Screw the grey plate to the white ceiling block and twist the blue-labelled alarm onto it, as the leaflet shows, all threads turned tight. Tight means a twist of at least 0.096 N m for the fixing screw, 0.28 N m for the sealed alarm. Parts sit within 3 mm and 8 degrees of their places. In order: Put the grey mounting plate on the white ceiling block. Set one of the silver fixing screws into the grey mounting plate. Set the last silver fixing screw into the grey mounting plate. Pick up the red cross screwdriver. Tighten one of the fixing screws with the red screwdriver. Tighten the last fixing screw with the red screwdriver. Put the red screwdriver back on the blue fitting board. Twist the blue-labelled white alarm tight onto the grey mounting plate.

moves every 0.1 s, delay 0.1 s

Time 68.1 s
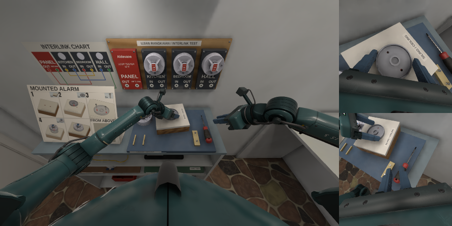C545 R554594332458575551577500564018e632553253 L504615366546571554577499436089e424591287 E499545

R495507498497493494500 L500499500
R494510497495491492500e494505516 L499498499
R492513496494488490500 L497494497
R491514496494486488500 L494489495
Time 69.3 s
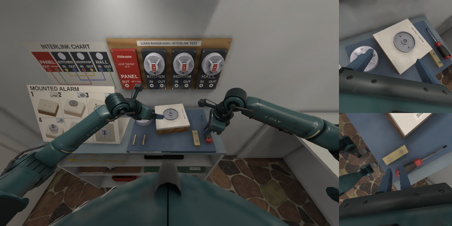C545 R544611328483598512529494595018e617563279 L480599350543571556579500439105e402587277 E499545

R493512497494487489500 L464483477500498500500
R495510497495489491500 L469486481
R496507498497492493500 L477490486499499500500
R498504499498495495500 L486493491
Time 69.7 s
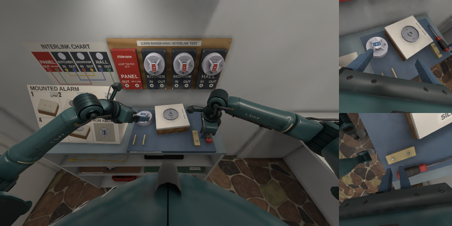C545 R541616327497600501511499599018e608564287 L465592341542570558581500441105e388580267 E499545

R499502500 L493497496
L498499499
hold
hold
R498504500
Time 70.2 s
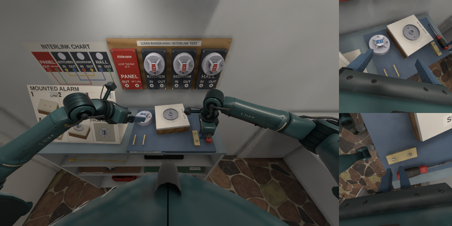C545 R541617326500600500508500600018e606565289 L463590339542571557581499442105e384577264 E499545

R496509499500500499500
R493515499500500497500
R492518499500500496500
R494518499
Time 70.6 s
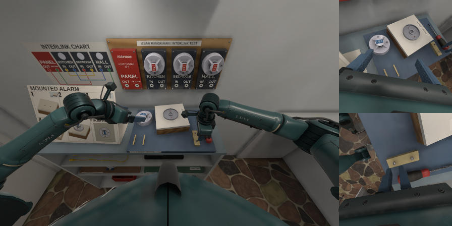C545 R539621326503600500508500600018e604566290 L463590339542571557581499442105e384577264 E499545

R497515500500500499500
R498511500500500499500
R499507500
hold
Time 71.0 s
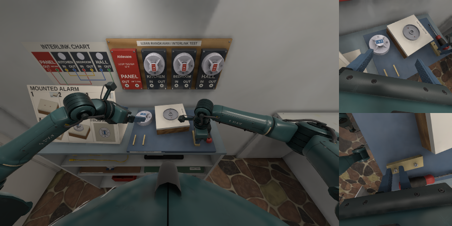C545 R537627326505600500508500600018e601569291 L463590339542571557581499442105e384577264 E499545

hold
R500500500500500500488
R500500500
hold
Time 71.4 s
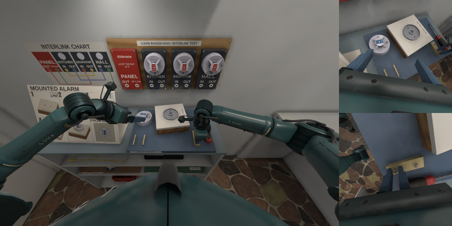C545 R537628326505600500508500600010e601569291 L463590339542571557581499442105e384578264 E499545

hold
hold
R500500500500500500497
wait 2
R500497500
R500493500500499500500
R499486501500495500500
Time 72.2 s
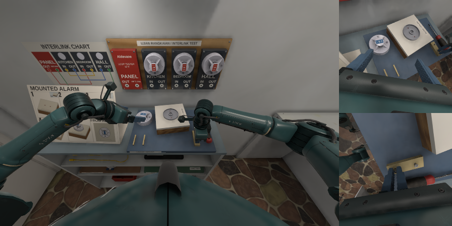C545 R537627326505600500508500600008e601569291 L463590339542571557581499442105e384578264 E499545

R498480503500489500500
R497473506500479500500
R494468508500471500500
R489470513500465500500
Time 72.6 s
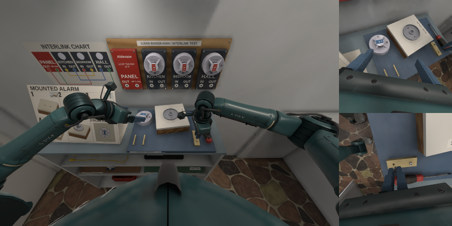C545 R536617328505600501484500599008e601565293 L463590339542571557581499442105e384578264 E499545

R484475520500460500500
R479483528499458500500
R474490534500458500500
R470496538500458500500
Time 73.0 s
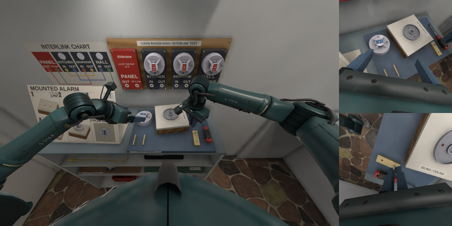C545 R528607338504600503431500573008e594558300 L463590339542571557581499442105e384578264 E499545

R468499540500458500500
R468500541501459500500
R469500540501460500500
R471502537501463500500
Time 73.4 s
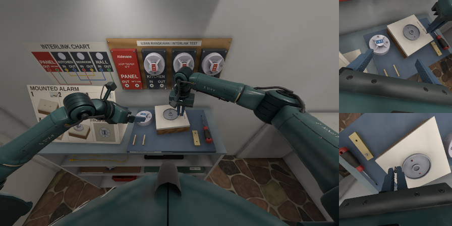C545 R515607355501600505402500519008e577554307 L463590339542571557581499442105e384578264 E499545

R474504533501468501500
R480506526501477500500
R486506519501484500500
R491505512501491500500
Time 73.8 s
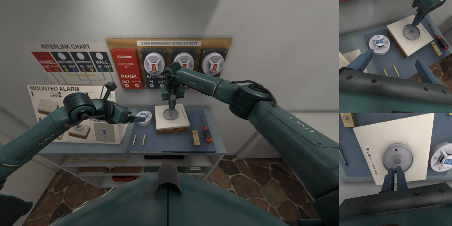C545 R505608368499600505403500477008e558551310 L463590339542571557581499442105e384578264 E499545

R495504507501496500500
R498502503500498500500
R500501501500499500500
hold
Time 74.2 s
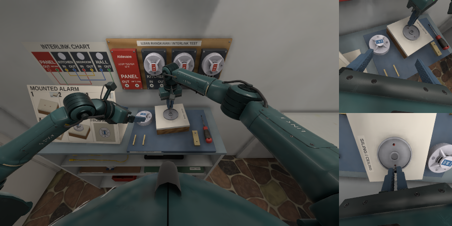C545 R503610370498600505405500470008e552551310 L463590339542571557581499442105e384578264 E499545

hold
hold
hold
R500502500
R500503500
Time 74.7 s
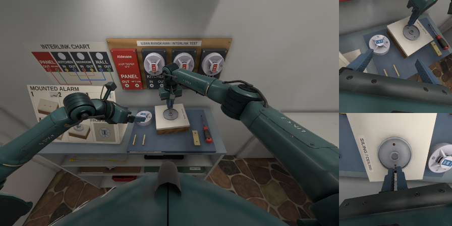C545 R503610371498600505405500470008e552551310 L463590339542571557581499442105e384578264 E499545

R500504500
R500505500
R500505500
R500505500
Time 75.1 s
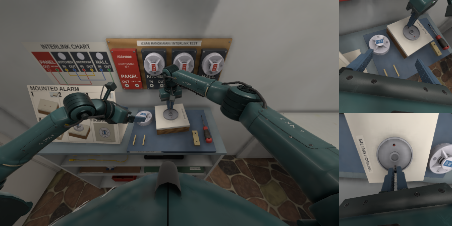C545 R503612371498600505405500470008e552551310 L463590339542571557581499442105e384577264 E499545

R500504499
R501502499
R501501500
hold
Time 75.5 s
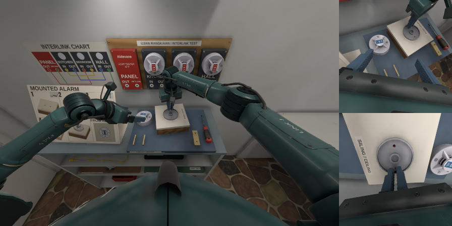C545 R503613370498600505405500470008e552552310 L463590339542571557581499442105e384577264 E499545

R500503500
R500504500
R500505500
R500504500
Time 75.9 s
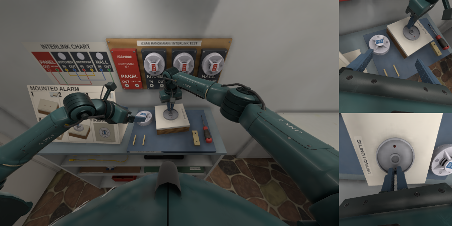C545 R503614370498600505405500470008e552553310 L463590339542571557581499442105e384578264 E499545

hold
hold
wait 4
R500499499
hold
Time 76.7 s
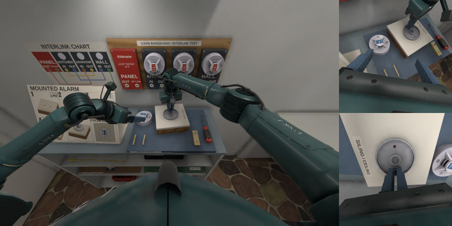C545 R503615370498600505405500470008e551553309 L463590339542571557581499442105e384578264 E499545

hold
R500499499500500500510
hold
hold
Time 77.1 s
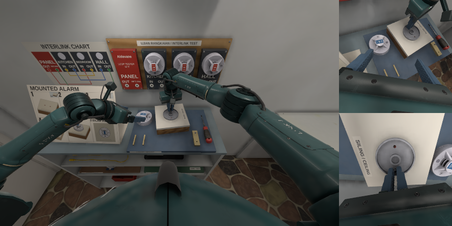C545 R503615370498600505405500470009e552553309 L463590339542571557581499442105e384577264 E499545

hold
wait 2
R500499500
R500497500
R501495500500502500500
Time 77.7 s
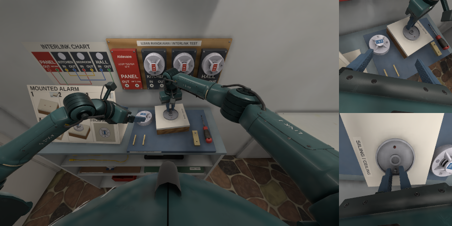C545 R503615370498600505405500470018e552553310 L463590339542571557581499442105e384578264 E499545

R504493497500507500500
R508491493499513500500
R515492488499523501500
R521494483499531501500
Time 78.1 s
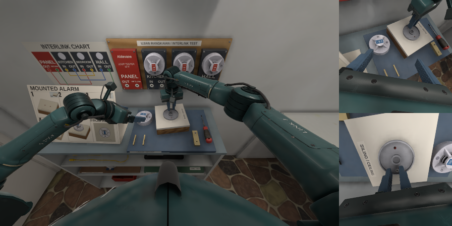C545 R505612369499600505402500480018e556552310 L463590339542571557581499442105e384578264 E499545

R525497479499539501500
R527500476498543501500
R529502475498545501500
R529501475498546501500e535512489
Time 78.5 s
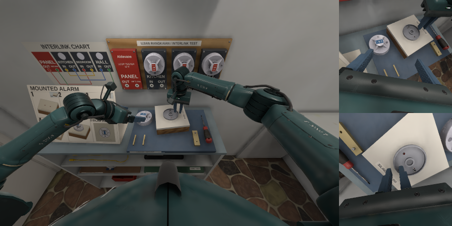C545 R515610360500600504406498535018e572554309 L463590339542571557581499442105e384577264 E499545

R529501475498546501500e534512487
R529502476498545501500
R528505476498543500500
R526508477498539500500
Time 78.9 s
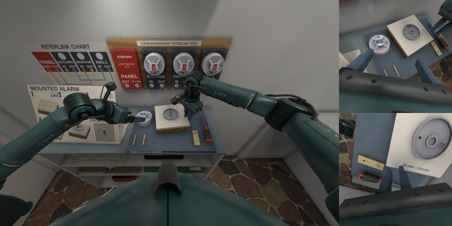C545 R528611349500600502450498586018e588558303 L463591339542571557581499442105e384578264 E499545

R524511480499533501500
R521511483499527500500
R515509488499518500500
R509507492500511500500
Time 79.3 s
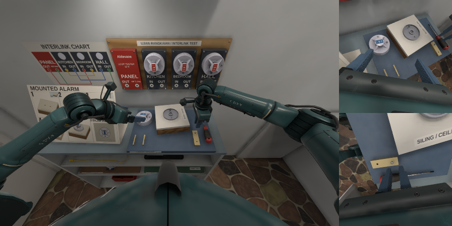C545 R538615340500600500498500600018e599562296 L463590339542571557581499442105e384577264 E499545

R504504496500505500500
R501501499
hold
hold
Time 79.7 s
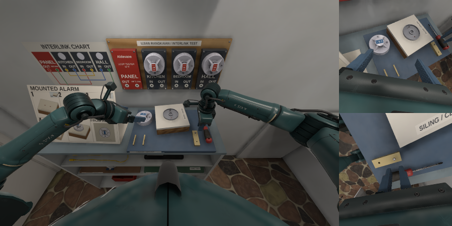C545 R541616338500600500508500600018e602563294 L463590339542571557581499442105e384577264 E499545

hold
R498504500
R496509500
R494515500
R493518501
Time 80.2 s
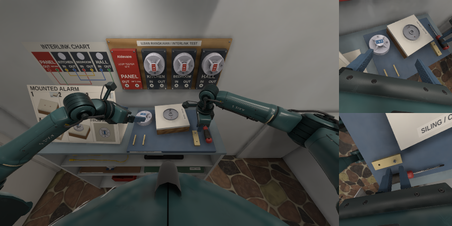C545 R540619338500600500508500600018e601563294 L463590339542571557581499442105e384578264 E499545

R493518501
R496516500
R499511500
R499506500
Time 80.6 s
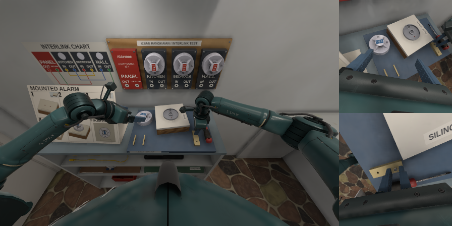C545 R538627338500600500508500600018e598567294 L463590339542571557581499442105e384578264 E499545

hold
R500501500
R500500500500500500488
hold
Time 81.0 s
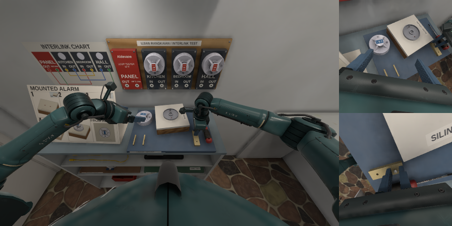C545 R537628339500600500508500600018e598567294 L463590339542571557581499442105e384578264 E499545

R500500500
hold
hold
R500500500500500500497
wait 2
R500497500
R500493500
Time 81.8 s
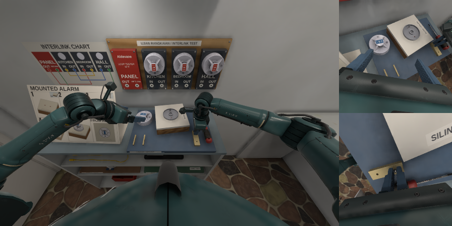C545 R537628338500600500508500600008e598567294 L463590339542571557581499442105e384578264 E499545

R500484500
R500476501
R497469503
R492466504
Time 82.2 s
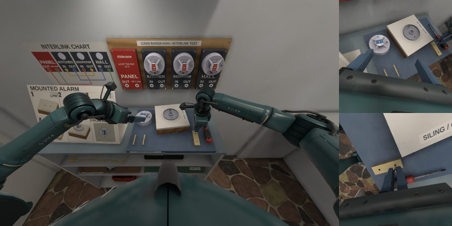C545 R537620339500600500508500600008e598565295 L463590339542571557581499442105e384578264 E499545

R482470509
R474478515
R465488521
R458496523
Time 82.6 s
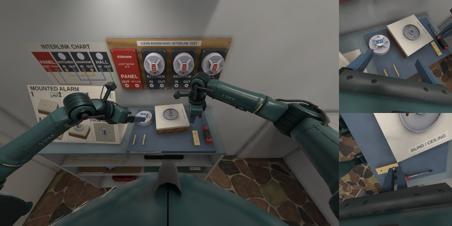C545 R528608344500600500508500600008e592560300 L463590339542571557581499442105e384578264 E499545

R456501523
R459502523
R467505519
R476506514
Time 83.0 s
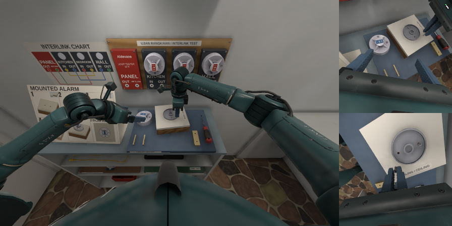C545 R510608354500600499508501600008e572558308 L463590339542571557581499442105e384578264 E499545

R486506509
R492504505
R497503502
hold
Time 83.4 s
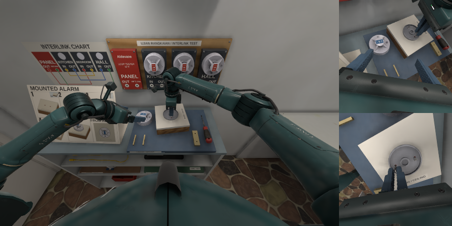C545 R504610357500600500508500600008e562557309 L463590339542571557581499442105e384578264 E499545

hold
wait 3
R500501500
R500502499
R501504499
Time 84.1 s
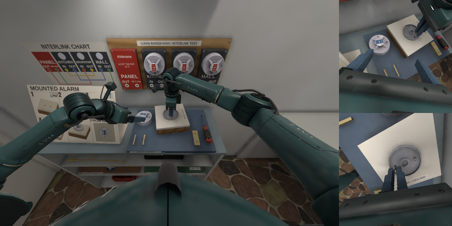C545 R505610357500600500508500600008e562557309 L463590339542571557581499442105e384578264 E499545

R501505500
R500505500
R500503499
R500502499
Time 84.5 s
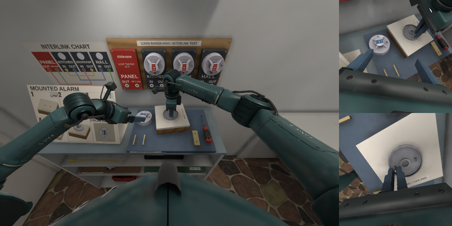C545 R505612357500600500508500600008e562558309 L463590339542571557581499442105e384577264 E499545

R501501500
R500502500
R500504500
R500505500
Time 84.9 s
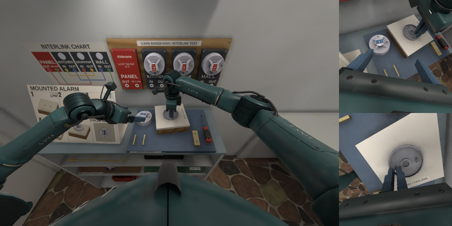C545 R505613357500600500508500600008e563559309 L463590339542571557581499442105e384577264 E499545

R500504500
R500503500
hold
hold
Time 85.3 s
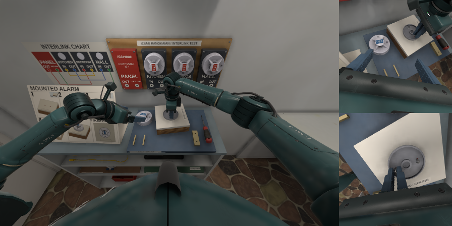C545 R505615357500600500508500600008e562559308 L463590339542571557581499442105e384577264 E499545

R500499500500500500504
hold
hold
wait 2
R500499500500500500510
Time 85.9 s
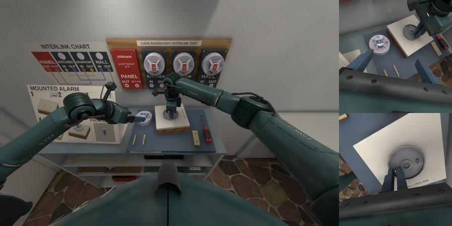C545 R505615357500600500508500600008e562559308 L463590339542571557581499442105e384578264 E499545

hold
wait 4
R500499500
R500496500
R502492499501501502500
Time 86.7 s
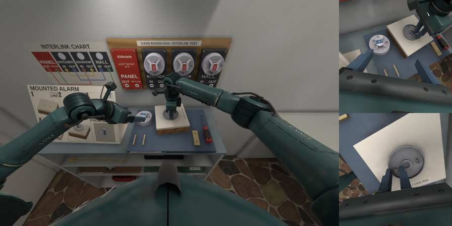C545 R505615357500600500508500600018e562559308 L463590339542571557581499442105e384578264 E499545

R507488496502502506500
R513486493502504512500
R519484491503507519500
R524484489505509524500
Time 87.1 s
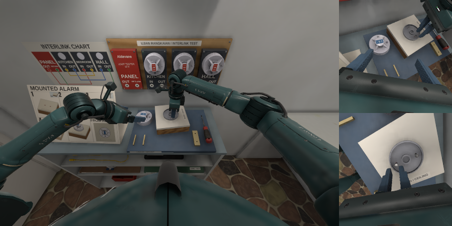C545 R508610355491600503511498599018e572560307 L463590339542571557581499442105e384577264 E499545

R529484487506510527500
R531484486506511529500
R532483486506511530500
R532483486506511530500
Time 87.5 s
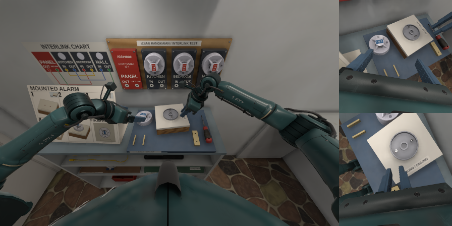C545 R520603350455588516527497596018e601567292 L463590339542571557581499442105e384577264 E499545

R532482486507510530500
R533481486507511530500
R534481487506511530500
R532486487507512527500
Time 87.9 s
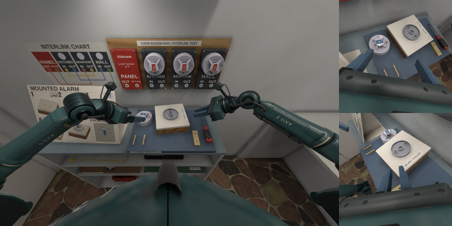C545 R534594343426558534543503590018e622569266 L463590339542571557581499442105e384577264 E499545

R528494487507516522500
R523505485506520515528
R517518483506525508500
R510526482505526503500
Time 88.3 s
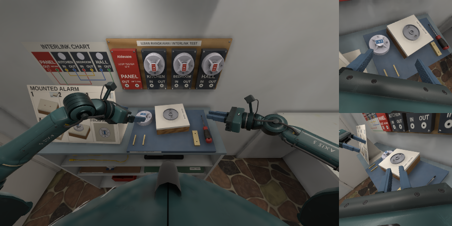C545 R547591337422528556561510579021e631566244 L463590339542571557581499442105e384577264 E499545

R506528482503526500500e503492493
R506529483502526498500
R506534480502528496500
R506536477502530496500
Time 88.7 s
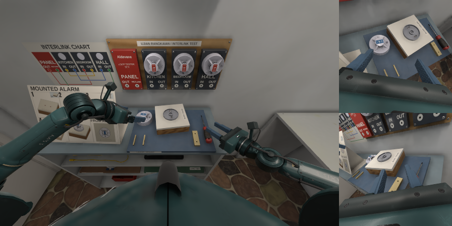C545 R550603329450523583586507550046e632564238 L463591339542571557581499442105e384578264 E499545

R507533477502529497500
R506528480502525497500
R504521486502518497500
R502513491501512498500
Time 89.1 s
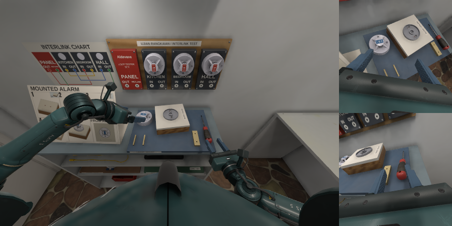C545 R553617319489522597599501511046e621584230 L463591339542571557581499442105e384578264 E499545

R502507495500506500500
hold
hold
hold
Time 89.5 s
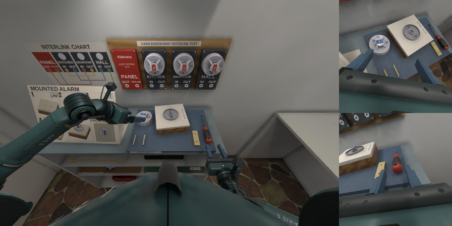C545 R553621316500521598600500500046e616590227 L463591339542571557581499442105e384578264 E499545

hold
hold
R499502504502501500500
R499506509504501500500
R500510516507501500500
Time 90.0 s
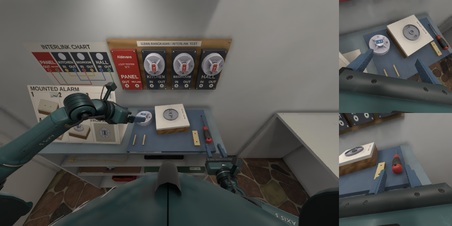C545 R553622317500519598600500500046e616590227 L463591339542571557581499442105e384578264 E499545

R500513521509501500500
R500512523508501500500
R499511522506501500500
R500508520504501500500
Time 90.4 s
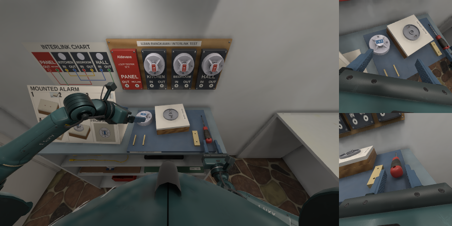C545 R553627327502507600600500498046e610596230 L463591339542571557581499442105e384578264 E499545

R500506516
R500504512
R500502507
R501501503
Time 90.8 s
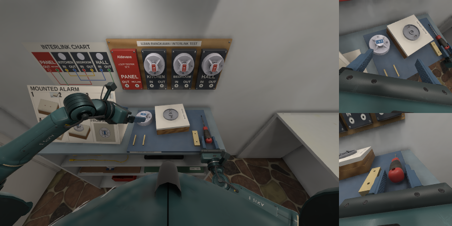C545 R553629333503505600600500497046e606600233 L463591339542571557581499442105e384578264 E499545

hold
R500500500
R499500500500500500460
R500500500500500500460
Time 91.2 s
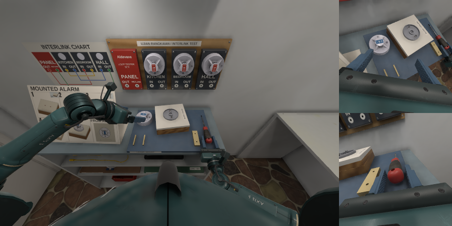C545 R553629333503505600600500497046e606600234 L463591339542571557581499442105e384578264 E499545

R500500500500500500460
R500500500500500500463
hold
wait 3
R500497500
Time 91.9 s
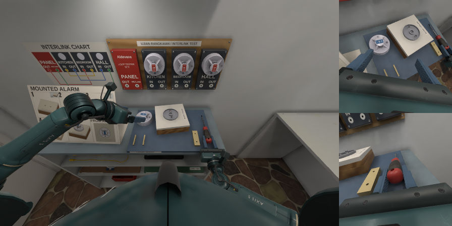C545 R553629333503505600600500497033e606600234 L463591339542571557581499442105e384578264 E499545

R500493500
R499485500498500499500
R497476500496500498500
R495465500492499498500e512490507
